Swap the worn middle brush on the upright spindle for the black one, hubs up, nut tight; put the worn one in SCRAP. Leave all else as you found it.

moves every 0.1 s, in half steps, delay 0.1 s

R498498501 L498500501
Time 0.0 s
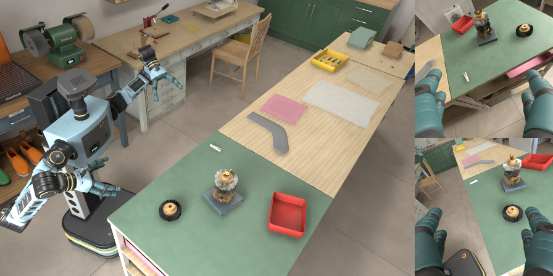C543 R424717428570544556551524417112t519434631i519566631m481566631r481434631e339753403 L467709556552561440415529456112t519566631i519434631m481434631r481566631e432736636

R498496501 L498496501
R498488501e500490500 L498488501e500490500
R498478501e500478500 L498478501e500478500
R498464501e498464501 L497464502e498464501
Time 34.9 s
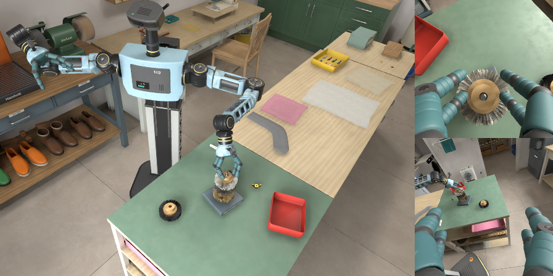C543 R363661505571544446432524431112t519434631i519566631m481566631r481434631e319697583 L539739455515583446404500472042t519528631i519470632m481470631r481530631e569694550

L501514502t500494500i500512500m500512500r500488500
Lt500494500i500506500m500501500r500499500
Lt500498499i500502499m500503499r500496499
Lt500494498i500507497m500511497r500489497
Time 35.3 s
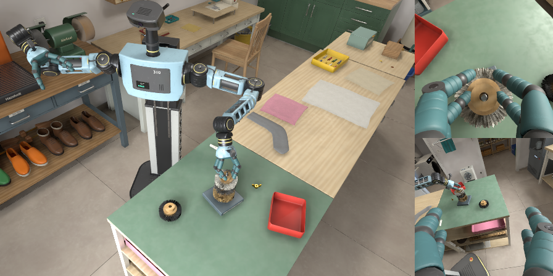C543 R363661506571544446432524431112t519434631i519566631m481566631r481434631e319697583 L539741455515583446404500472022t519519631i519481632m481475632r481525632e570695550

Lt500490496i500515494m500519494r500481494
Lt500488495i500519492m500524491r500476491
Li500513494
hold
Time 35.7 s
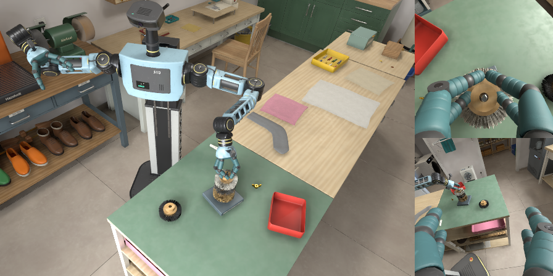C543 R363661505571544446432524431112t519434631i519566631m481566631r481434631e319697583 L539742455515583446404500472000t519508627i519495626m481477631r481524631e569695550

L501486502t500500501i500501500m500519493r500481493
L501466502t500506503i500491504m500509498r500491498
L501432502t500508503i500488504m500506498r500494498
L499402503t500504501i500493502m500509497r500490497
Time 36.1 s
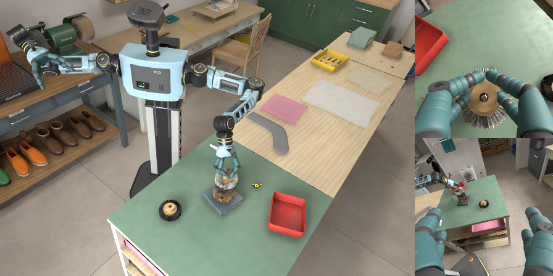C543 R364661505571544446432524431112t519434631i519566631m481566631r481434631e319697583 L539739455515583446404500472003t519511629i519492628m481476631r481524631e569694550

L493388504500504500500t500496498i500505497m500518494r500482494
L483396507500508500500t500490496i500514494m500523492r500476492
L463426512500512500500t500492497i500512495m500523492
L437468519500514500500r500477492
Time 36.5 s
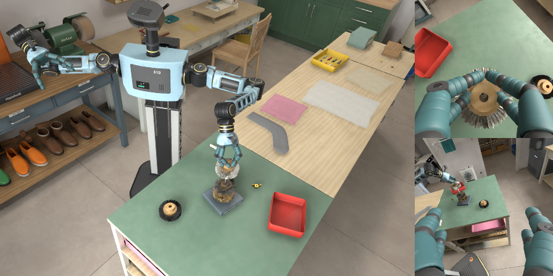C543 R363661505571544446432524431112t519434631i519566631m481566631r481434631e319697583 L538721455514583446403499475000t519508627i519495626m481476631r481524631e569693549

L416512523499514498500t500501500i500501500m500519494r500481494
L404548526500516500500t500506503i500491504m500509498r500491498e492506479
L401572528500518500500t500508503i500489504m500506499r500494499e492510479
L402586527500520500500t500504502i500493503m500510498r500490498e491510477
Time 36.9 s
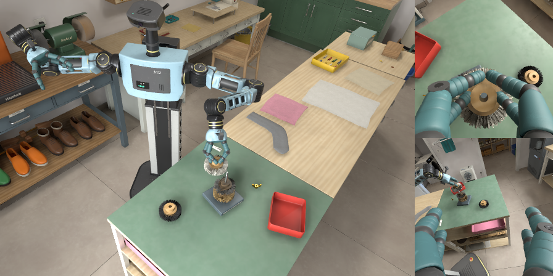C543 R363661505571545446432524431112t519434631i519566631m481566631r481434631e319697583 L524724458510583445401500483004t519511629i519492627m481476631r481524631e568693546

L409594528500520500500t500496498i500505498m500518494r500482494e485520474
L413598525501520502500t500490496i500514494m500524491r500476491
L417604525501520502500t500492496i500512494
L421606523501520502500t500496498
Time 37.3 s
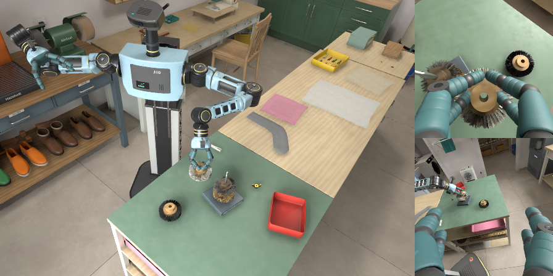C543 R363661505571544446432524431112t519434631i519566631m481566631r481434631e319697583 L510737462505583444400501493000t519509628i519493627m481476631r481524631e566696542

L427610522501520502500t500501500i500501500m500519494r500481494
L433612521501520502500t500506503i500491504m500509498r500491498
L446610518500520500500t500508503i500489504m500506498r500494498
L460602514500518500500t500504501i500493502m500510497r500490497
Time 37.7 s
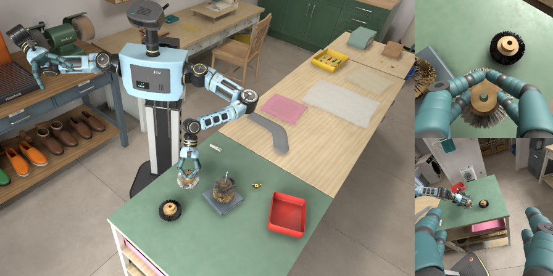C543 R363661505571544446432524431112t519434631i519566631m481566631r481434631e319697583 L496756465498583444400500504000t519510628i519494627m481476631r481524631e562702537

L476582510498514501500t500496498i500505497m500518494r500482494
L490560506t500490496i500513494m500524491r500476491
L496534505t500492497m500523492
L502516503
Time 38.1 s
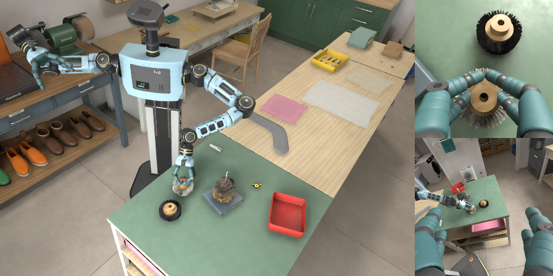C543 R363661505571544446432524431112t519434631i519566631m481566631r481434631e319697583 L490772467492583444401500513000t519508627i519495626m481476631r481524631e559708534

Lt500500501i500501500m500519494r500481494
L501500502t500507503i500491504m500509498r500491498
Lt500508503i500489505m500506499r500494499
Lt500504502i500493503m500509498r500490498
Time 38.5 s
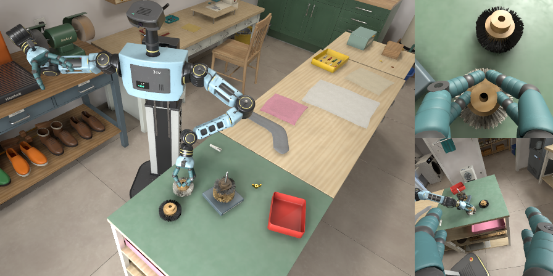C543 R363661505571544446432524431112t519434631i519566631m481566631r481434631e319697583 L490774467492583444401500513000t519510628i519494626m481476631r481524631e559709535

Lt500499499i500501499m500514496r500486496
Lt500503500i500497500m500507498r500493498
Lt500516502i500484502m500495500r500505500
Lt500524502i500474503m500486500r500514500
Lt500520501i500477502m500485500r500515500
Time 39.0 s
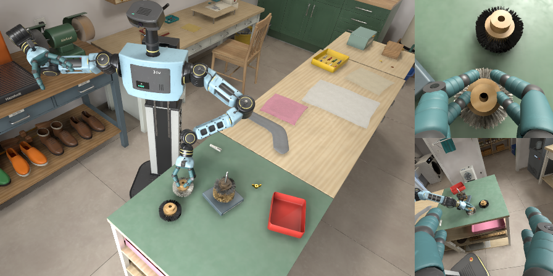C543 R363661505571544446432524431112t519434631i519566631m481566631r481434631e319697583 L490774467492583444401500513019t519519630i519483630m481475631r481525631e559709534

L501498502i500486500
Lm500495500r500505500
hold
hold
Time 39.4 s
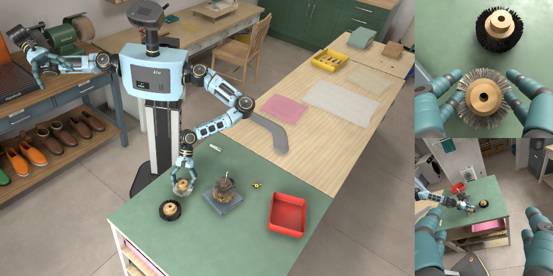C543 R363661505571544446432524431112t519434631i519566631m481566631r481434631e319697583 L490774467492583444401500513061t519539631i519462631m481461631r481539631e559709534

L503496501
L503490501
L504470502500498500500
L509446499500496500500e506472499
L525418495500490500500e513464506
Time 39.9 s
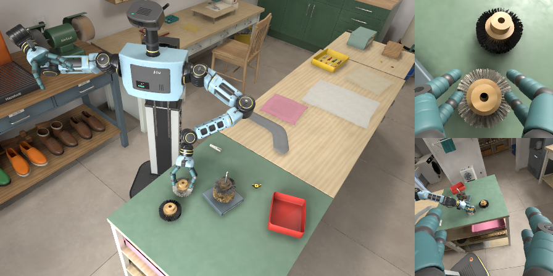C543 R363661505571544446432524431112t519434631i519566631m481566631r481434631e319697583 L491772467492583444401500513062t519539631i519461631m481461631r481539631e559709535

L543398491500486500500
L562388487500482500500
L574386484500482500500
L582388482500482500500
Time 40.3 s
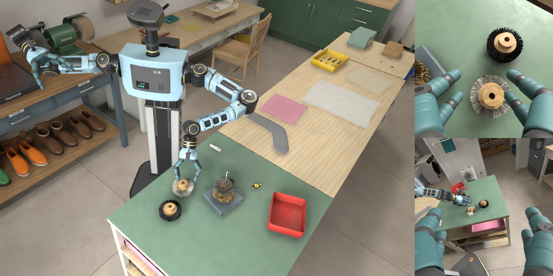C543 R363661505571544446432524431112t519434631i519566631m481566631r481434631e319697583 L496757465496583444400500506062t519539631i519461631m481461631r481539631e563702537

L587392479500482500500
L594398478500480500500
L600408476500480500500
L608424474500480500500
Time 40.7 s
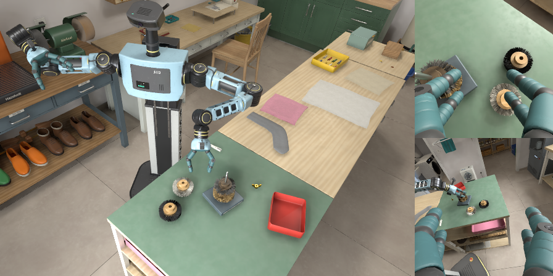C543 R363661505571544446432524431112t519434631i519566631m481566631r481434631e319697583 L511738462502583444400499496062t519539631i519461631m481461631r481539631e567696544

L612446474500482500500
L606488475499482498500
L592532479499482498500
L567576484499482498500
